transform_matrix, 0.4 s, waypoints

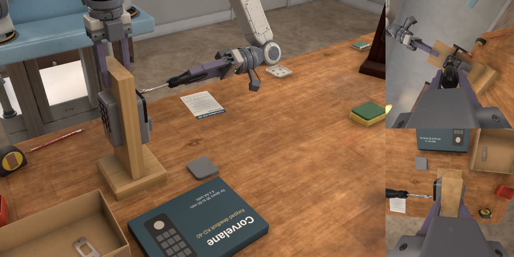R 708 10 285, 0 0 -100, 1 -100 0, 35. L 687 206 225, 0 -100 0, -56 0 -83, 33. Camera 1365 -193 649, -69 41 -60, 52 86 -1
right matrix: 1.000 0.011 0.000 0.708 0.011 -1.000 0.000 0.010 0.000 0.000 -1.000 0.285; gripper: 0.035
left matrix: -0.830 -0.557 0.003 0.687 -0.003 0.000 -1.000 0.206 0.557 -0.830 -0.002 0.225; gripper: 0.033

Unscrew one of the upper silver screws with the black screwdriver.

right matrix: 1.000 0.002 -0.002 0.708 0.002 -1.000 0.000 0.012 -0.002 0.000 -1.000 0.279; gripper: 0.025
left matrix: -0.853 0.521 0.002 0.688 -0.002 0.001 -1.000 0.207 -0.521 -0.853 0.000 0.219; gripper: 0.023
